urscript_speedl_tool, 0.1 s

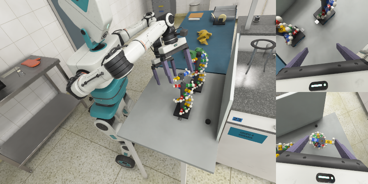R 122 481 585, 19 92 -33, -86 0 -51, 116. L 71 670 799, 15 95 -29, -88 0 -47, 128. Base. Camera 780, -14 68 72, 98 20 0

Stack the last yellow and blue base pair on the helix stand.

speedl(in_tool([-0.008, -0.037, -0.006, -0.05, 0.00, 0.14]), a=5) # right
rq_move(42) # right
speedl(in_tool([0.000, 0.000, 0.000, 0.00, 0.00, 0.00]), a=5) # left
rq_move(1) # left
set_base([0.000, 0.000, 0.00])
